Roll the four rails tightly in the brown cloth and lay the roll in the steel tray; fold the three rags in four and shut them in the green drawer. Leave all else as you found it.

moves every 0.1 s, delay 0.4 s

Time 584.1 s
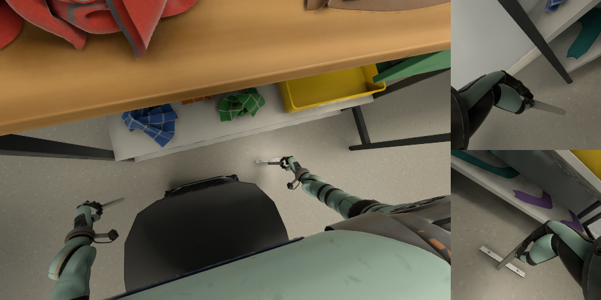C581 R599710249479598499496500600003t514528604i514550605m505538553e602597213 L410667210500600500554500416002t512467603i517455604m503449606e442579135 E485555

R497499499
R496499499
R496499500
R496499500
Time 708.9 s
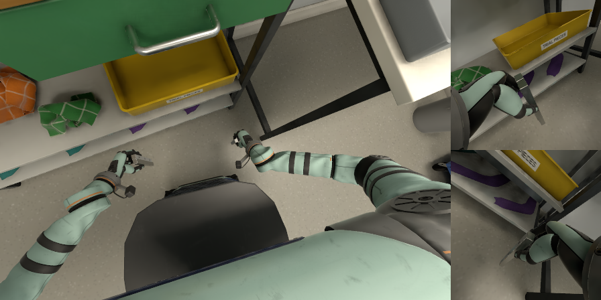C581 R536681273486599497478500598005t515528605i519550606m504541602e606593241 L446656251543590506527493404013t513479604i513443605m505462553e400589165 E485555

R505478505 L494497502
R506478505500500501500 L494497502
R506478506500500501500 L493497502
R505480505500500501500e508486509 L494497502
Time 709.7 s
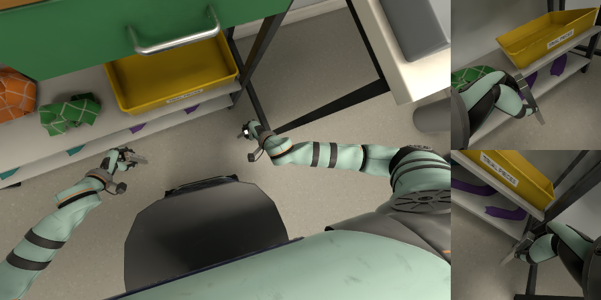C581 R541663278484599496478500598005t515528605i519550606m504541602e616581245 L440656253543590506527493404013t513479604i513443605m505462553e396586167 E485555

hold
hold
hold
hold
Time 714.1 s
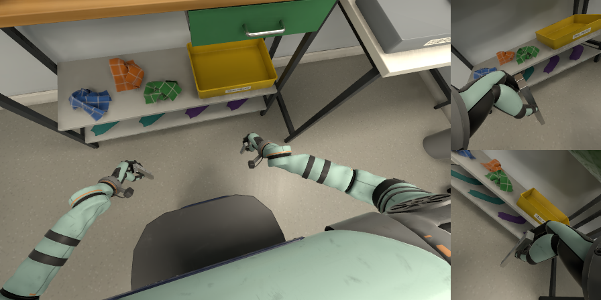C572 R536673303483599497476499597004t514529605i519550606m504541602e607597247 L434668275542590508529495405013t513479604i513443605m505462553e400600183 E485555

R500479499e494482492 L500479499e503479501
R500479499e494482492 L500479499499500500500e503479501
R501480499e494482493 L500479499e503479501
R500480498e494482492 L500478499e503479500
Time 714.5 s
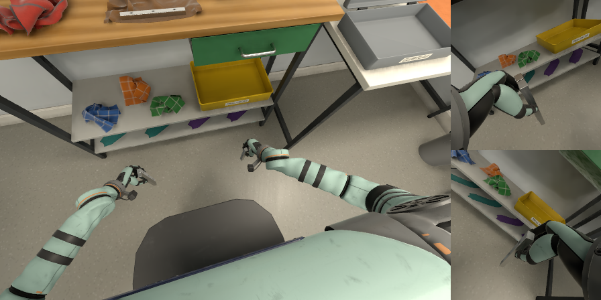C569 R534676309483599497475499597004t514529605i519550606m504541602e604602250 L432672280542590508530495405013t513479604i513443605m505462553e400605188 E485555

R501480498499500500500e493483491 L500478499e504479500
R501482498e491484491 L500482498e504480501
R500487499e491487492 L500487498e504483502
R500493498e492494493 L500492498499500500500e504491501
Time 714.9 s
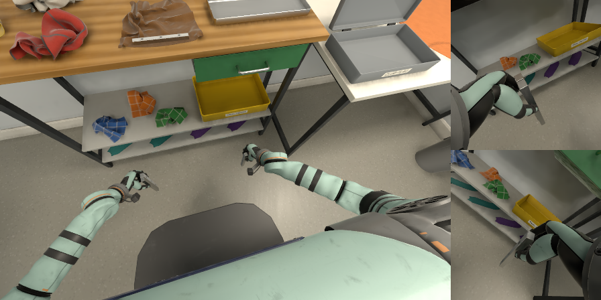C566 R532680315483599497475499597004t514529605i519550606m504541602e600606253 L430676286542590508530494405013t513479604i513443605m505462553e400607194 E485555

Re495500494 L500496499
hold
L500496500
hold
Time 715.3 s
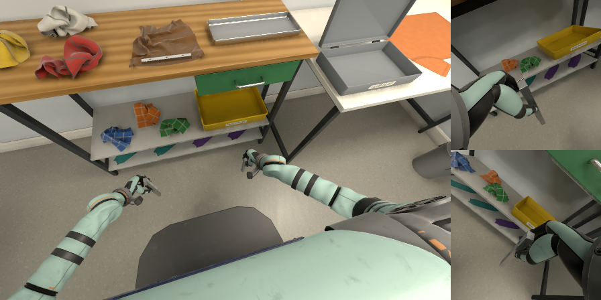C563 R530685321483598496475500597004t514529605i519550606m504541602e593611255 L429681292542590508530494405013t513479604i513443605m505462553e401610201 E485555

R501497500500500500500
hold
hold
hold
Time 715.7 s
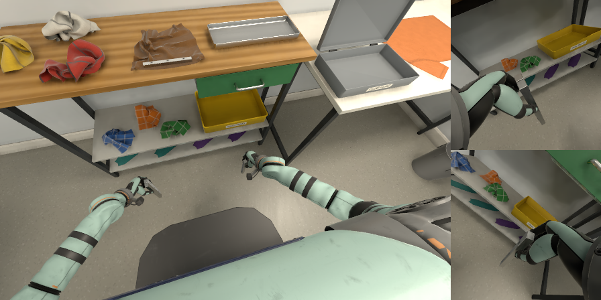C563 R530686321483598496475500597004t514529605i519550606m504541602e593612254 L429682292542590507530493405013t513479604i513443605m505462553e401611201 E485555

hold
R500497499
hold
hold
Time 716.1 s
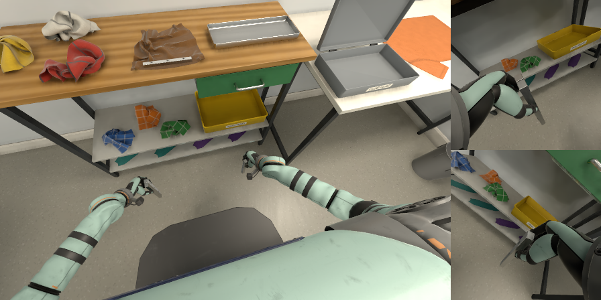C563 R530686321483598495475500597004t514529605i519550606m504541602e593612254 L429681292542590507530493405013t513479604i513443605m505462553e401611201 E485555

hold
hold
Li506532485
hold
hold
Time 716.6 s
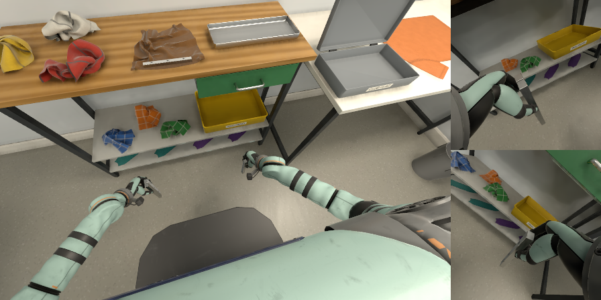C563 R530686321483599495475500597004t514529605i519550606m504541602e593612254 L429681292542590507530493405013t513479604i513443605m505462553e401611201 E485555

hold
hold
hold
hold
hold
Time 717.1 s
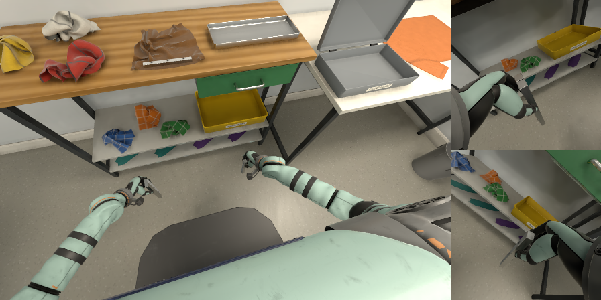C563 R530686321483598495475500597004t514529605i519550606m504541602e593612254 L429681292542590507530493405013t513479604i512443605m505462553e401611201 E485555

hold
hold
hold
hold
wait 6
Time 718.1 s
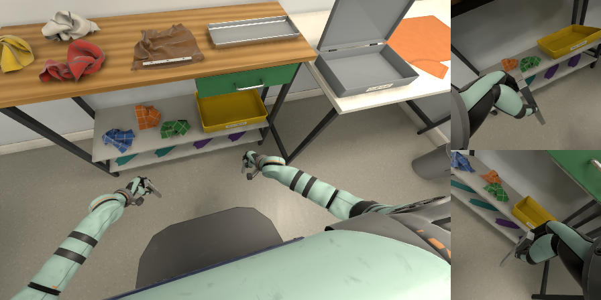C563 R530686321483599496475500597004t514529605i519550606m504541602e593612254 L429681292542590507530493405013t513479604i512443605m505462553e401611200 E485555

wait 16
R500495500 L500495500
R499483503 L498484504500501501500
R498470507500500501500 L495472508500501502500
R497464509 L494467509499501502500
R496463508500500501500 L494467509499502502500
R497463508 L495467510500502502500
R497464508499500501500 L494467510500502502500
R497464509 L494467510499502502500
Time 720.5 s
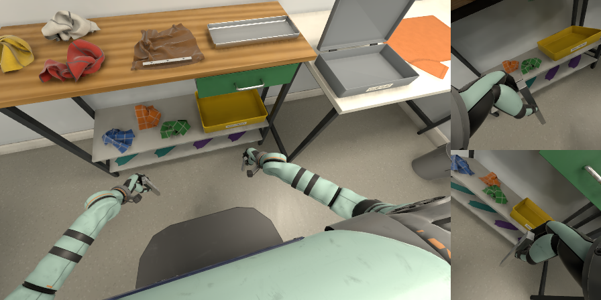C563 R530679322483598496475500597004t514529604i519550606m504541602e595610255 L428675294541591507530494405013t513479604i512443605m505462553e399609201 E485555

R497464509500500501500 L494466510499501502500
R497464508500500501500e507490516 L494466510500501502500i506533484
R497463509500500502500 L495466510500502502500
R497463510 L495465510
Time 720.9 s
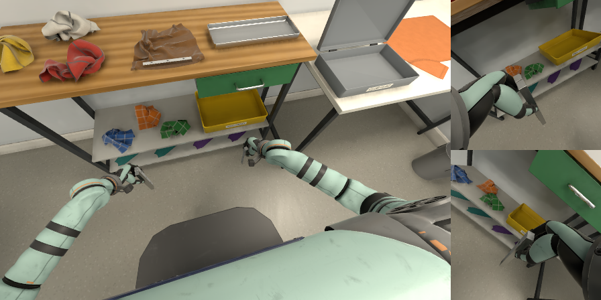C563 R528662327482598495475500597004t514529604i519550606m504541602e599606260 L425660299538593504527493404013t513479604i512443605m505462553e392605205 E485555

R497462512 L494462511
R497462512 L494461512
R497462512 L494461512
R496462512 L495461511
